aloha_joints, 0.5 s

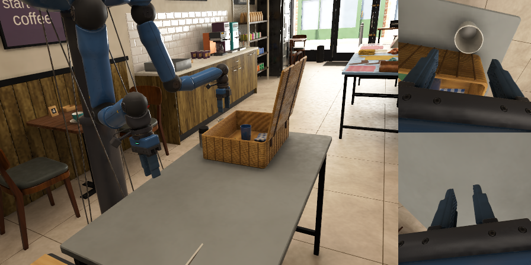R joints 39 -12 125 3 -105 -98, 316 -396 1011, 14 -5 -99, -85 50 -14, 29. L joints 47 12 89 0 -100 -62, 376 526 956, 1 0 -100, 26 97 0, 81. Torso joints 841. Base. Camera 714 -1187 1451, -26 90 -34, 96 25 -7
[0.813, 0.202, 1.553, 0.009, -1.752, -1.075, 0.86, 0.688, -0.213, 2.182, 0.050, -1.833, -1.712, 0.31, 0.841, 0.000, 0.000, 0.000]

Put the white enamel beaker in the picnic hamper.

[0.845, 0.194, 1.429, 0.004, -1.621, -1.108, 0.87, 0.689, -0.213, 2.182, 0.050, -1.833, -1.712, 0.31, 0.841, 0.000, 0.000, 0.000]
